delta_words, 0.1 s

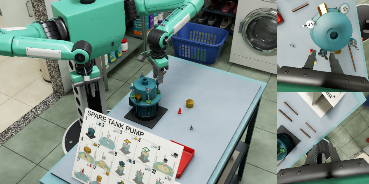R -243 863 1097, -1 100 0, -91 -1 -42, 32. L 55 905 1260, 0 100 -1, -43 1 90, 38. Base. Camera 1123, -2 61 79, 100 4 0

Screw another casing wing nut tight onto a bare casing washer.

R right 0 L down 1 away 1 ccw 16 B500500500
